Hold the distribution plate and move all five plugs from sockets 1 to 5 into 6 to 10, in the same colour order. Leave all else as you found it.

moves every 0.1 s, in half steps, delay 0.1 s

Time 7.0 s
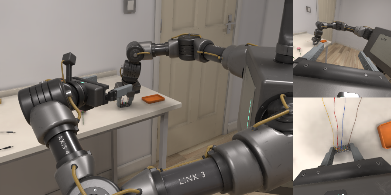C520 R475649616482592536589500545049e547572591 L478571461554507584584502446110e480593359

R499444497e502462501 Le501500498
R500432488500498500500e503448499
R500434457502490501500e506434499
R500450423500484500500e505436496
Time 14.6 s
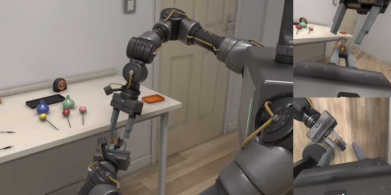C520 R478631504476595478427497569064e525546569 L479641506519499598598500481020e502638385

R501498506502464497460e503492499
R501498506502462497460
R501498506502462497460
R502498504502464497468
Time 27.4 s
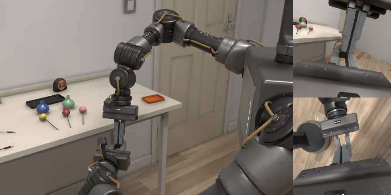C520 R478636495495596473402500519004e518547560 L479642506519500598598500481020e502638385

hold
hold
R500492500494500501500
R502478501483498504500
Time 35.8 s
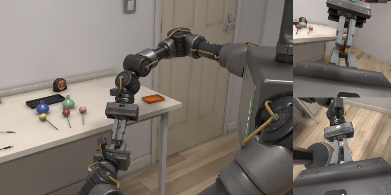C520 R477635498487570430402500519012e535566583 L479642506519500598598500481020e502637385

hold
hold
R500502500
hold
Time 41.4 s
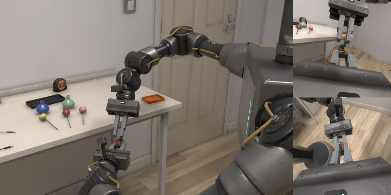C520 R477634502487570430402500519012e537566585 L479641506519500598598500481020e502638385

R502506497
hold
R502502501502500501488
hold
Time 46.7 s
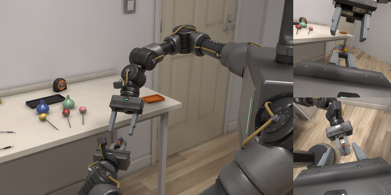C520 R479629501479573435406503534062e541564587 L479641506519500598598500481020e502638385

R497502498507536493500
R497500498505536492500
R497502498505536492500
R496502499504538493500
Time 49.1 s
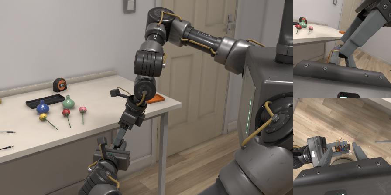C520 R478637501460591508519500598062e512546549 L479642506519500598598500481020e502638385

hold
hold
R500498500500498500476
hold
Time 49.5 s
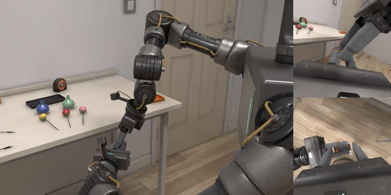C520 R478639501460591508519500598061e511547549 L479641506519500598598500481020e502638385

R502500501
hold
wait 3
L500500500500500500510
L500500500500500500509
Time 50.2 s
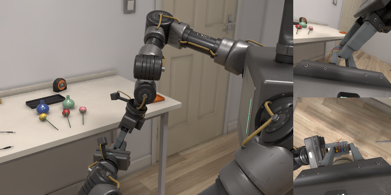C520 R478639501460591507519500598049e512547549 L479642506519500598598500481020e502638385

hold
hold
R500492500e502486494 L499502494
R501474503 L499510483
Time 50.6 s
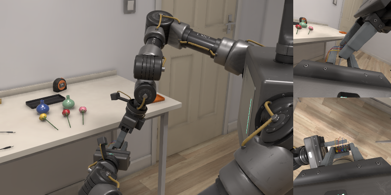C520 R478639501460591507519500598049e512546549 L479642506519500598598500481029e502637385

R500456514500502500500 L498516466
R497448534502506501500 L496514447
R493446558503510502500e540446531 L493508434
R491448580504514505500e549444539 L491506425
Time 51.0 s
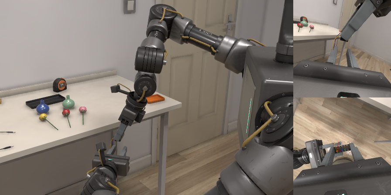C520 R477630506459591509521500598049e517538553 L479644498519500598598500481029e503639377

R489450593504516505500e554456552 L494504425
R487452601504518505500e554474559 L494502432
R486454606506520506500e552482555 L497502446
R485454607506520506500e553486554 L496502459
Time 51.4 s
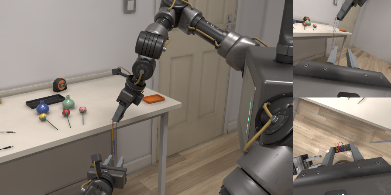C520 R475621522458589515531498595049e525532561 L477645485519500598598500481029e505639367

R485454607506520506500e552488548 L497500472
R487454608506520506500e552492545 L498500484
R486454606506518506500e548494541 L501500496
R485454607506518506500e545496537
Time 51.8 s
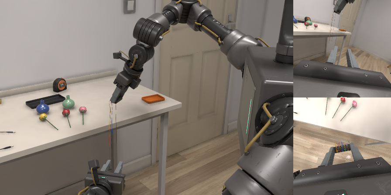C520 R473612544457587524544497590049e536530572 L477645479519500598598500481029e506638362

R486456606506520506500e543496533
R487458608505520508500e537498527
R487462608506520506500
R487468611507520507500
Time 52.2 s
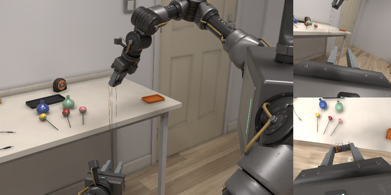C520 R469602569457584533557496582049e547529580 L477645479519500598598500481029e506638362

R486476610507520507500
R486482613507522507500
R485486614506522506500
R485488614505520508500
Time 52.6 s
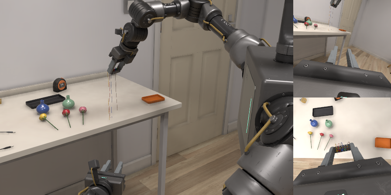C520 R466598592459581543568496573049e550532584 L477645479519500598598500481029e506638362

R485490614506520509500
R487490616506522509500
R487490616507522507500
R485490612507520507500
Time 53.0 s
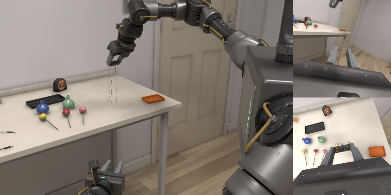C520 R464596615463578551579498562049e549536585 L477645479519500598598500481029e506638362

R484494613507520507500
R483504611506520506500e462544489
R484526602502518504500e452560486
R486560584499514502500e443568482
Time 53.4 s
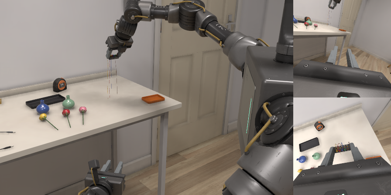C520 R461595635467575558586499552049e543540583 L477645479519500598598500481029e506638362

R487584561496510499500
R490602534491506496500
R495610508487502494500
R502614487485500493500
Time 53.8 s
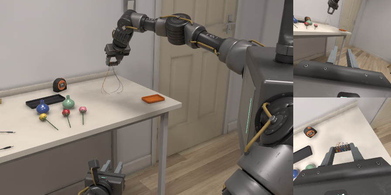C520 R459613649472578556590500544049e528558576 L477645479519500598598500481029e506638362

R512612470484498492500
R524600449483498494500
R535586432483500494500
R542572420484500492500
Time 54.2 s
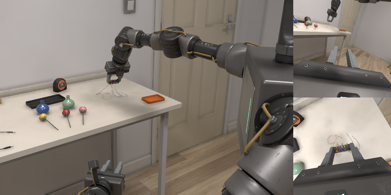C520 R461633644476584548589500545049e530565578 L477645479519500598598500481029e506638362

R541560415484500492500
R541546415485500493500
R537532424489500495500
R533522435
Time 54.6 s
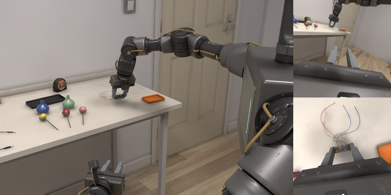C520 R469645628480590540589500545049e540567587 L477645479519500598598500481029e506638362

R527516448495500497500
R518512462
R510508478
R505504489
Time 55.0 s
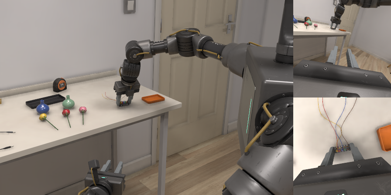C520 R475649616482591537589500545049e545568591 L477645479519500598598500481029e506638362

hold
hold
R500502500
R500502500500500500517
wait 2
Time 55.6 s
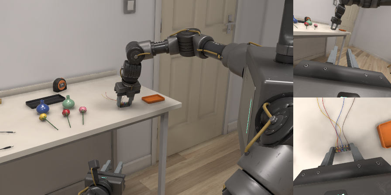C520 R476649616482591537590500544049e546568591 L477645479519500598598500481029e506638362

hold
hold
R500486500e498486499
R500468500
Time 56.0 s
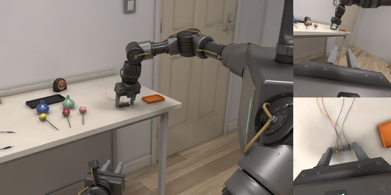C520 R476650616482591537590500545066e546568591 L477645479519500598598500481029e506638362

R504450491
R510438478
R517432466e518456505
R523432458e516444501
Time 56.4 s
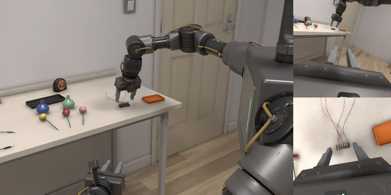C520 R477639613481591537589500545066e548560592 L477645479519500598598500481029e506638362

R523440458e514442497
R519448460e510448495
R515462469e507454493
R511472476
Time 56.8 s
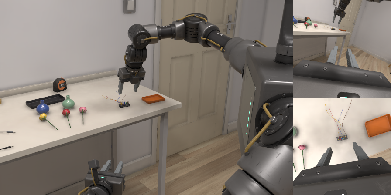C520 R481627605481591537589500545066e551550591 L477645479519500598598500481029e506638362

R506484487
R503492495
hold
hold
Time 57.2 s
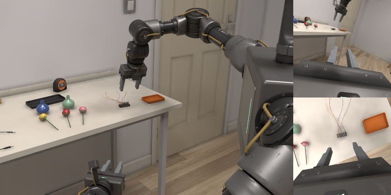C520 R482624602482591537589500545066e551548591 L477645479519500598598500481029e506638362

hold
hold
hold
hold
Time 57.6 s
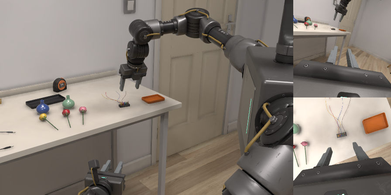C520 R482624602482591537590500545066e551548591 L477645479519500598598500481029e506638362

hold
hold
hold
hold
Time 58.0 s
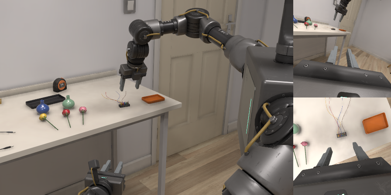C520 R482624602482591537590500545066e551548591 L477645479519500598598500481029e506638362

done
